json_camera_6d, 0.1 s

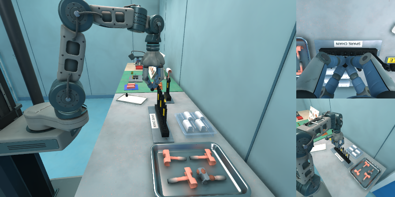R 21 -68 687, 0 92 40, 65 -30 69, 6, tips 0 -13 156, 12 0 157, 0 11 157, -13 0 157. Base. Camera 435, 0 -92 -40
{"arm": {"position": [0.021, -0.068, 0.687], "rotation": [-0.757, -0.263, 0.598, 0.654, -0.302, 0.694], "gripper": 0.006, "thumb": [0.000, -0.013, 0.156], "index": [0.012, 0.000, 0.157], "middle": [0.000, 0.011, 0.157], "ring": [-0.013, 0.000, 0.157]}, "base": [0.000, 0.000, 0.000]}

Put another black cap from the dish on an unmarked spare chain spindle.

{"arm": {"position": [0.058, -0.052, 0.657], "rotation": [-0.756, -0.258, 0.601, 0.654, -0.301, 0.694], "gripper": 0.000, "thumb": [0.000, -0.003, 0.151], "index": [-0.005, 0.000, 0.147], "middle": [0.000, -0.005, 0.147], "ring": [0.002, 0.000, 0.148]}, "base": [0.000, 0.000, 0.000]}
